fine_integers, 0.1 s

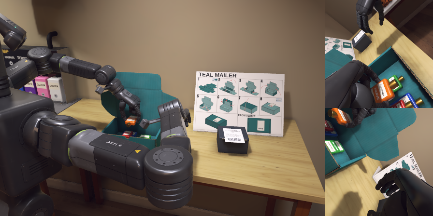R 445 -371 131, 39 -15 -91, 79 55 26, 46, tips 16 16 125, 21 76 126, 4 77 126, -12 77 122, -27 80 110. L 457 -121 121, 5 2 -100, -28 96 1, 26, tips 15 -19 124, 15 -74 125, 6 -45 63, -10 -42 56, -22 -42 51. Base. Camera -322 -750 608, 78 47 -40, 51 -86 -2
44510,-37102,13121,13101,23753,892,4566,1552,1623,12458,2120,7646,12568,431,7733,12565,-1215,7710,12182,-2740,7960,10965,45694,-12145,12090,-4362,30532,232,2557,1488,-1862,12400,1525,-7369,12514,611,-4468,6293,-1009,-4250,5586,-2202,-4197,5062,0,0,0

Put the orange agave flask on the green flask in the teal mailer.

44528,-37097,13118,13094,23752,905,4555,1559,1579,12460,2123,7633,12567,433,7736,12562,-1212,7706,12185,-2743,8001,10962,47129,-16310,11908,-4390,30664,73,1023,1632,-4038,11926,1761,-5284,12017,612,-4477,6294,-1020,-4269,5574,-2164,-4198,5049,2,-3,0
